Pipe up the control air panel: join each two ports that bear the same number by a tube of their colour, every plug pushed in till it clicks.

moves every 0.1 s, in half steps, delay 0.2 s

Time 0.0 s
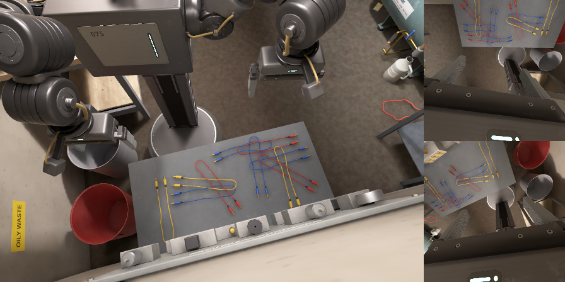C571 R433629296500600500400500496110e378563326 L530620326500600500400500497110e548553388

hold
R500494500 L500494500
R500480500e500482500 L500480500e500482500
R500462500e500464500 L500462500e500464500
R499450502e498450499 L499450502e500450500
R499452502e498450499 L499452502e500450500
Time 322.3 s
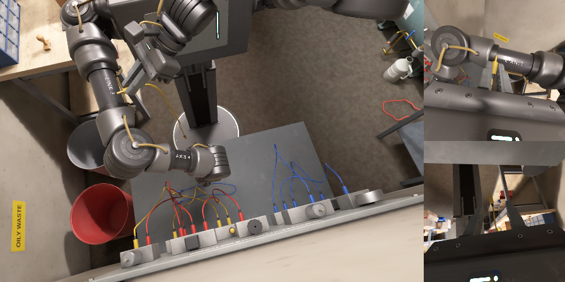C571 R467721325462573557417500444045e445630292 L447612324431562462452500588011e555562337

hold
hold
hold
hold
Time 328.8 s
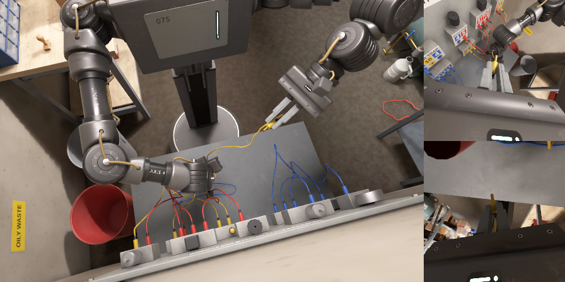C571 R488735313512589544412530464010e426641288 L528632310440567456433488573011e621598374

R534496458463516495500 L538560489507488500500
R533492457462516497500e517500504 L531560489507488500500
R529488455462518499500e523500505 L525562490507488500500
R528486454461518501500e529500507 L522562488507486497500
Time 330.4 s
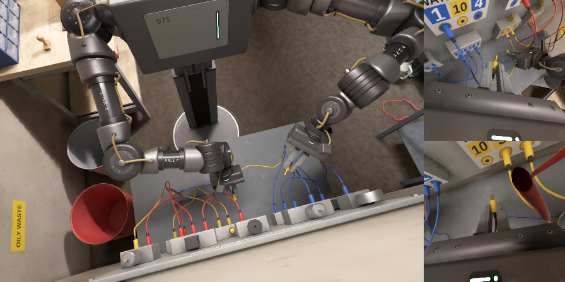C571 R511729279529578445405518475010e432658295 L548681295462576447412489547011e622622371

R504498486495500497500
hold
hold
hold
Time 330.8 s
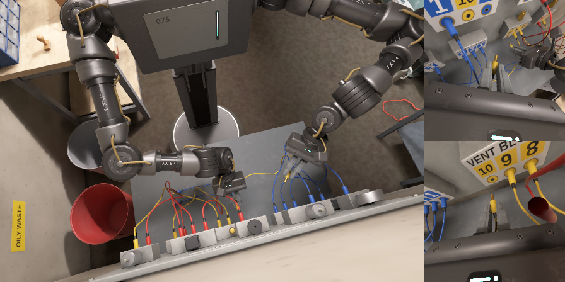C571 R513729272531571437405521476010e429659296 L550687292466576445410491544011e621625369

hold
hold
R500500500
R500500500
hold
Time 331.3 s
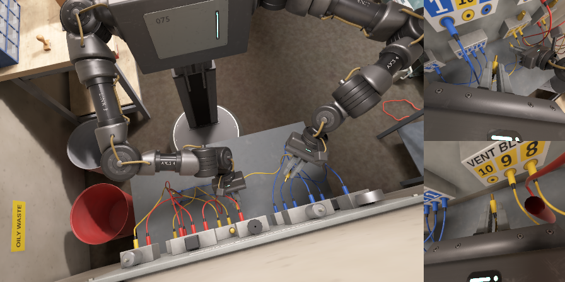C571 R513729272532571437405521476010e429659295 L550687292466576445410491544011e621625369

hold
R496500483e491504499
R492500468502502501500e481510500
R493500462
R501498469
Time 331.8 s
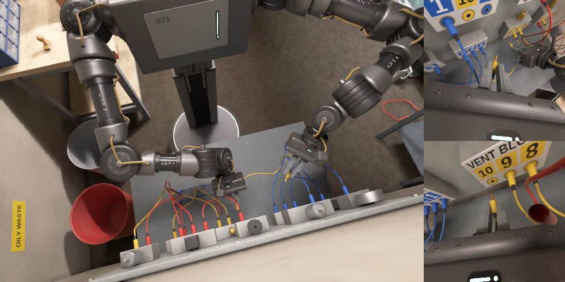C571 R513729270532571437405521476010e429659295 L550687292466576445410491544011e621625369

R505498477
R505500484 L500500500
R504500486
R504500483
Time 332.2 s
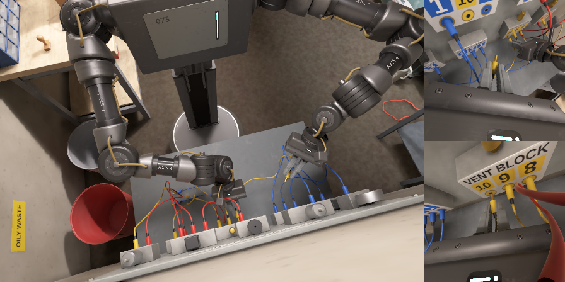C571 R513729264531571437405521477010e428660295 L550687292466576445410491544011e621625369

R505500474
R504504469498502499500
R503504466
R501504462496504499500
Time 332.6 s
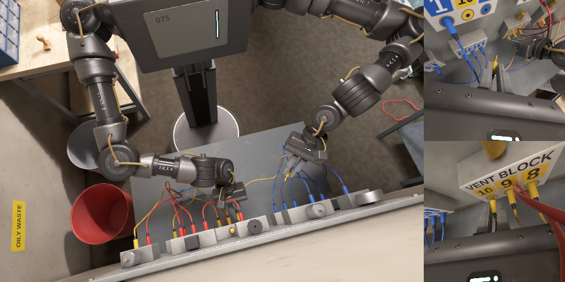C571 R513729262531571437405521476010e428659295 L549687292466576445410492544011e621625369

R502506456
R502506453
R501506455497506498500
R502506453
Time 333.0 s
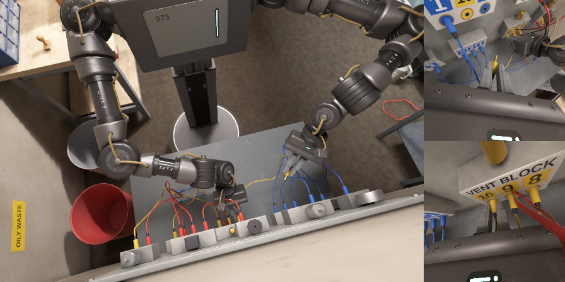C571 R514729260531571437405521476010e429659295 L549686293466576445410492544011e621625369

hold
R500508452
hold
R501506455496506499500e511490498
R500504467497504501500e509490497
R499502483e504494498
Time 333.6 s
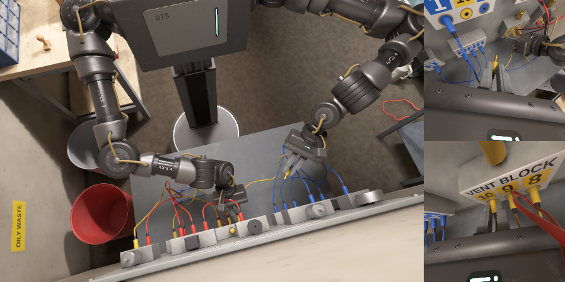C571 R514729260532571437405521476010e429659295 L549686294466576445410492544011e621625369

R499502494500502500500
R499500502
R499500502500500500500
R499500502
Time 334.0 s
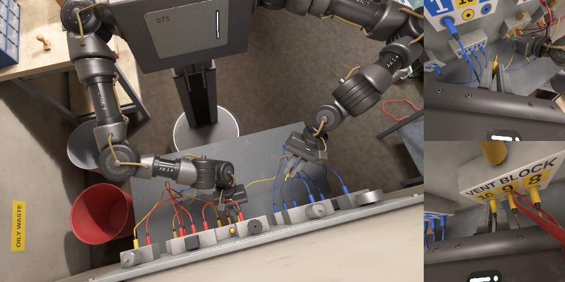C571 R514729260531571437405521476010e428658294 L550687292466576445410492544011e621625369

hold
hold
hold
R498500503502500501510
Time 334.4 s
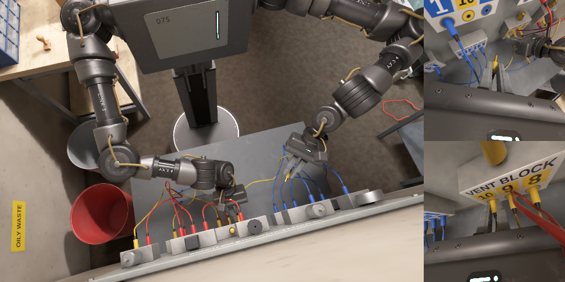C571 R514729260532571437405521476010e428658295 L550687292466576445410491544011e621625369

R498500503502500501508
hold
hold
R495490511 L498496492502494504500
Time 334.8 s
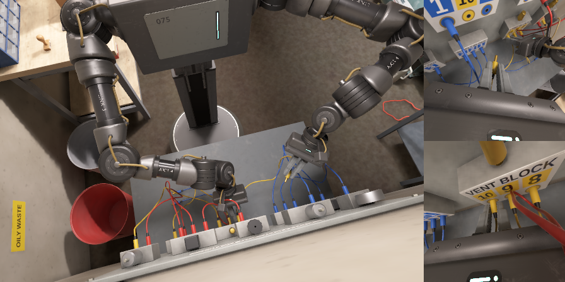C571 R514729261531572437405521476020e428658295 L550687292466576445410491544011e621625369

R488472530 L495490475505480508500
R484462561500492500500 L494486465507468512500
R486468591502482501500e470530509 L494486465507464514500
R492480614502474504506 L501488472506462516500
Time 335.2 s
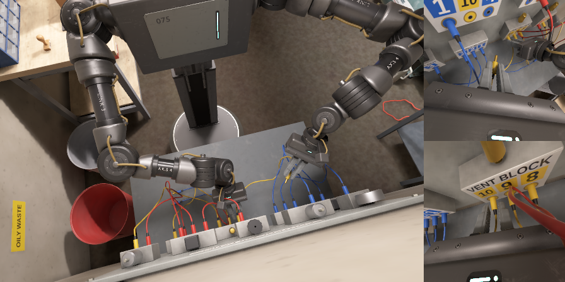C571 R513727263531572438405521476018e427659295 L550686290467576445409489539011e621625367

R498490625501470506500 L505490482504462517500e493492486
R495490625501464506500 L504494491501462517500
R481490621500458507500e478518505 L502496497501464517500
R451484602498454506500e445498493 L500498500498464518500
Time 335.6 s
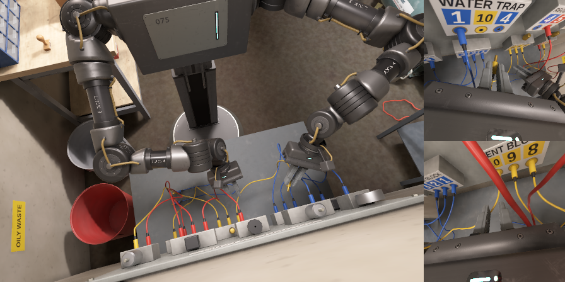C571 R511722282539573443409519463024e423665297 L549684284473576440404478515011e618623362

R419480576497450505500 L497496501496462517500
R394474546497448505500 L499498494496464517500
R383472522496450507500 L500498481497468515500
R382468502495454504500 L503500478498476511500
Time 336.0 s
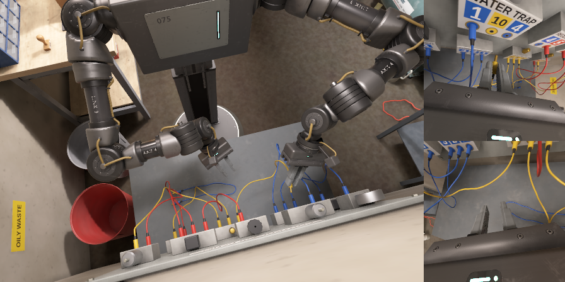C571 R506719301549574454420516442024e413666297 L550683284479573435405468495011e617624361

R384468491494456501500 L504500486
R385470483493460500500
R387470479493462500500
R385470478493464500500
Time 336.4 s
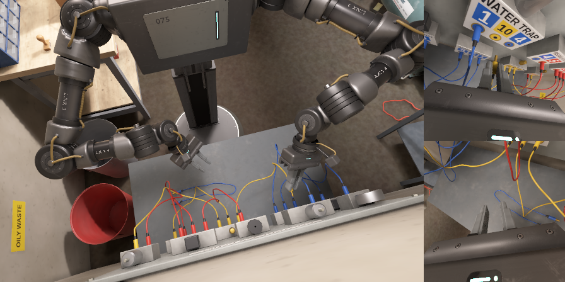C571 R481713304560574470445511418024e380660299 L550683281486570430411459477011e615625358

R387470476493466500500
R384472477491468499500
R383474479491470499500
R383474481490472501500e410432575 L500500500
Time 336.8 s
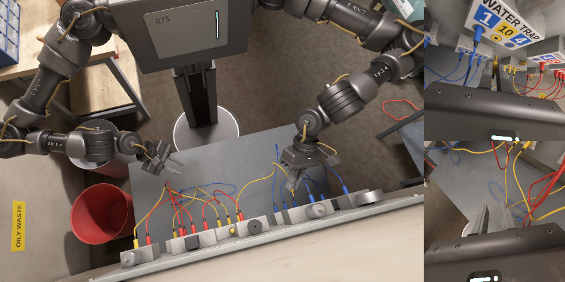C571 R460708301565573481466507406024e351650311 L550683281486570430411460477011e616625359

R381474485488474500500e420432579
R383476489486478500500
R380478494486480500500
R381480496483486501500
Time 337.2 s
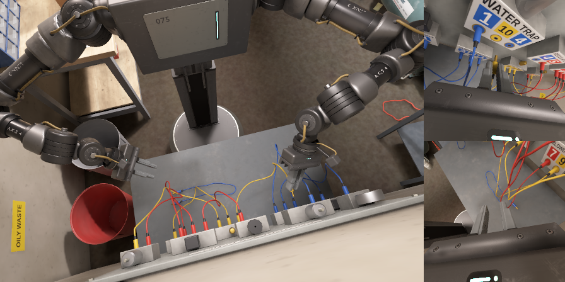C571 R437703297568572489484500401024e333637326 L550683281486570430411460477011e615625359

R377482501483490501500
R379484507480496501540
R381484511477500502540
R381486514476502501540
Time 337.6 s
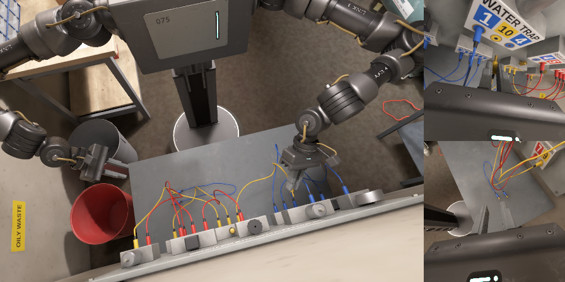C571 R414699296569571488494489401024e322627344 L550683281486570430411460478011e615625359

R386488514476502501540
R399488513480502501540e487454579
R415492509484504502540e492468564
R443494506487502501540
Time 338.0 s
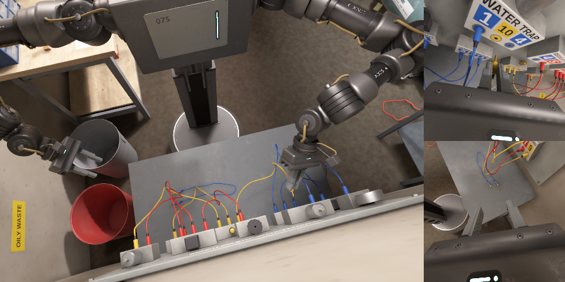C571 R391696299569569477494474404054e316615363 L550683281486570430411460478011e615625359

R472498503494502501527
hold
hold
R500500500500500500500
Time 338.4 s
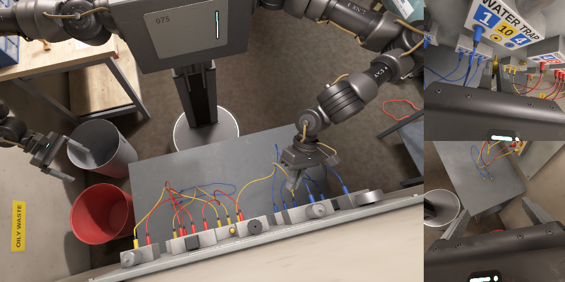C571 R379694301567568470493465406110e316611372 L550683281486570430411460477011e615625359

R500500500 L501498498
L515494488497498501500
L528490475496496499500
L528492468497498498500
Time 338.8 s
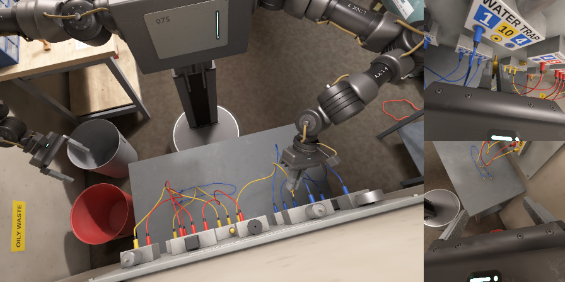C571 R379694300567568470493466406110e316610372 L550683281486570430411460477011e615625359

L515498469
L505500477
L503500485
L502498487
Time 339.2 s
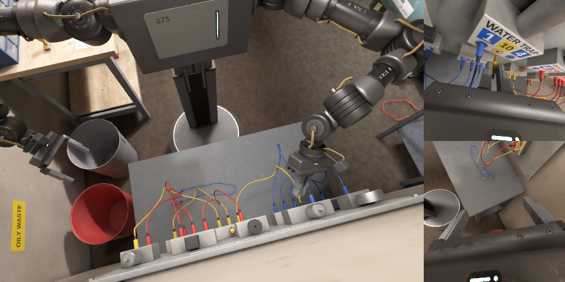C571 R379694300567568470493466406110e316611372 L554682276487569429411460477011e616625359

L505500484497498501500
L507500478
L509500472
L511500469496498499500
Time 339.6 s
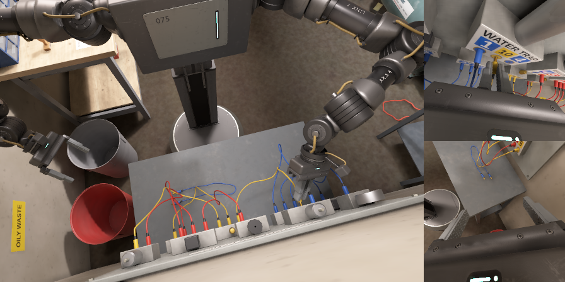C571 R379694301567568470493466406110e316611372 L555682273487569429411460477011e615626358

L512500467494496498500e495498492
L513500461494494498500e495500490
R502502494 L513500461e493500488
L514500459494494498500e492504490
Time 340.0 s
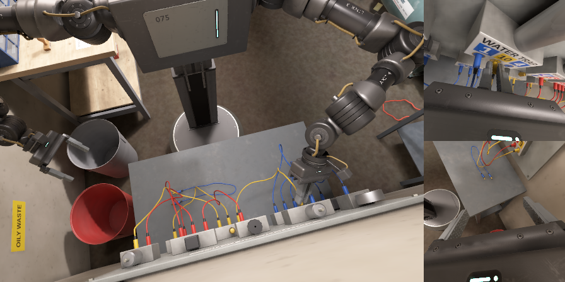C571 R379694301567568470493465406110e316611372 L556682271487568428411459478011e615626358

L514500457
L514500457491494499500
hold
hold
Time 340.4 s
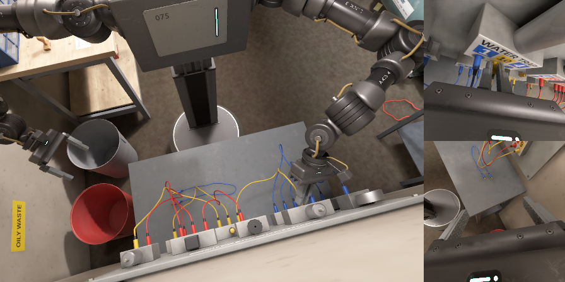C571 R378694302567567470493465407110e316610372 L556682270487569429411460477011e614626357

L513502461
L507500474496496499500
L503500488497498501500
L499500497500500500500
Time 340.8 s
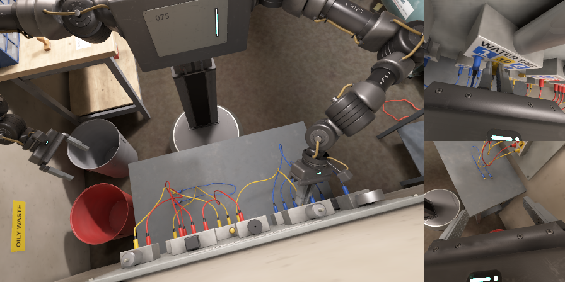C571 R378694302567567470493465407110e316610372 L556682270487569428411460477011e614626357

R503502492 L498500503502500501500
L497500505
hold
hold
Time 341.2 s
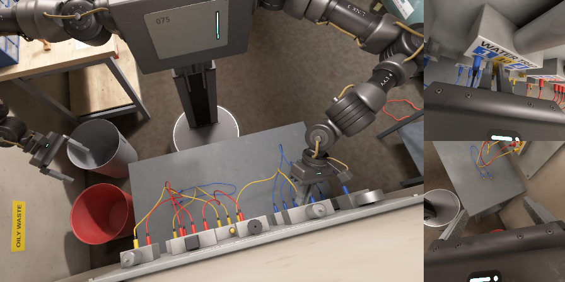C571 R379694300567568470493466406110e316610372 L556682270487569429411460477011e615625357

L497500505502502501510
L497500505502502501508
hold
L499500502500500500500
